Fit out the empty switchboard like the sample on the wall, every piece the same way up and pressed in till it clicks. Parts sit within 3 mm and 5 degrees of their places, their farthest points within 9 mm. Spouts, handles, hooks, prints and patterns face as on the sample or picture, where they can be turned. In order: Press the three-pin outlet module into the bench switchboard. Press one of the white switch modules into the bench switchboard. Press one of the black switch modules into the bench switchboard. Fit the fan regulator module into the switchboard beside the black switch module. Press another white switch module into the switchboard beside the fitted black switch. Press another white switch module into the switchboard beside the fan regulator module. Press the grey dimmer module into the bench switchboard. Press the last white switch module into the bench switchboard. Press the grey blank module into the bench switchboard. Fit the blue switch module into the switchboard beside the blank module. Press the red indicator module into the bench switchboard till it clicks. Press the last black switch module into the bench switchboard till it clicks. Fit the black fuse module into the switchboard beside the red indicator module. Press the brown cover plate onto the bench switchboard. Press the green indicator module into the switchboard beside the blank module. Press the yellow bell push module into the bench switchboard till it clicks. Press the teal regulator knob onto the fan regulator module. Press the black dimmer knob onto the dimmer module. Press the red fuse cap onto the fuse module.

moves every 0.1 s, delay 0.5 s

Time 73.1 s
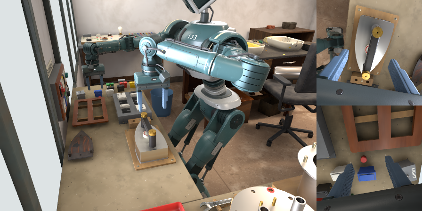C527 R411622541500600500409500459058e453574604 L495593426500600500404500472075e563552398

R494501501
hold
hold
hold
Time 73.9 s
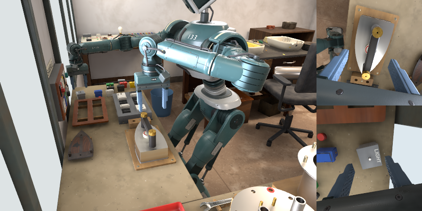C527 R389625549500600500411500453058e450571593 L495593426500600500404500472075e563552398

R499510499
R499513499501499500500
R500513500
R500512500500500500500
R499509500
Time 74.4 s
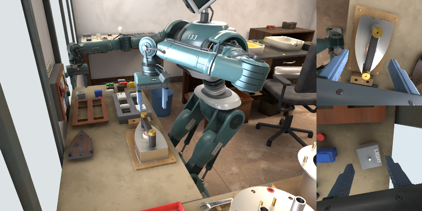C527 R389625549500600500411500454058e450571593 L495593426500600500404500472075e563552398

R500506500
hold
hold
hold
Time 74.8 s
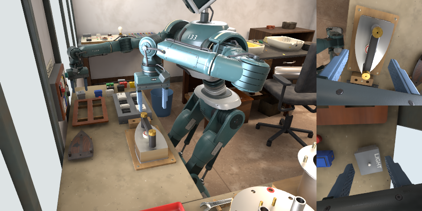C527 R389630548500600501412500453058e450573592 L495593426500600500404500472075e563552398

R500500500500500500478
hold
hold
hold
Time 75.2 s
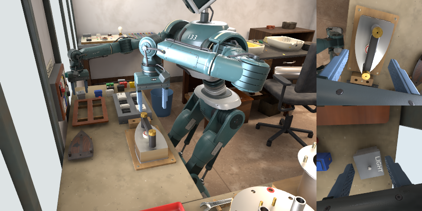C527 R389633548500600500412500453058e450574591 L495593426500600500404500472075e563552398

hold
hold
hold
hold
R502497499
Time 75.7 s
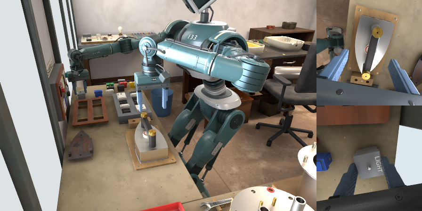C527 R389633548500600500412500453044e451574591 L495593426500600500404500472075e563552398

R506492498
R515481496500501500500
R525472494500502500500
R535467491500503500500
R541467490499503499500
R543473489499503499500
R543482489500503499500
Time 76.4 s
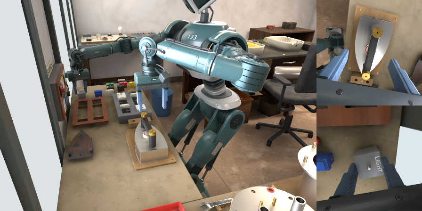C527 R390631548500600500412500453044e451574593 L495593426500600500404500472075e563552398

R544492488500503499500
R544498488500503499500
R544501488500503499500
R543502489500503500500
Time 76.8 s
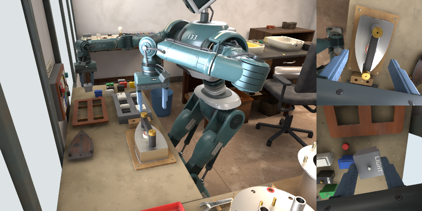C527 R404618545499600500410499456044e452570603 L495593426500600500404500472075e563552398

R543504489500503500500
R543505489500503499500
R543506489500503499500
R544506488500503499500
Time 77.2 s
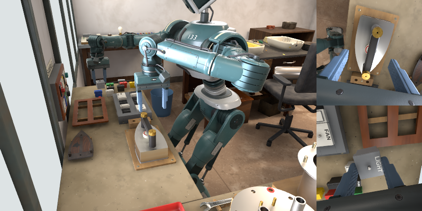C527 R421613541499600500408499460044e454571608 L495593426500600500404500472075e563552398

R543507489499503499500
R541507489499503499500
R536506491500503500500
R529505492e496499487
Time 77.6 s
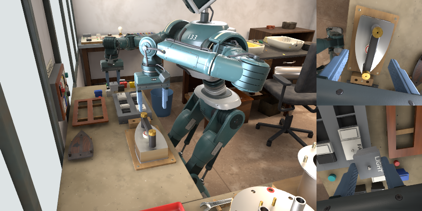C527 R442614536499600500406499465044e455573609 L495593426500600500404500472075e563552398

R519503495500501500500e496492493
R509501498e497491498
R503500499
R501500500500500499500
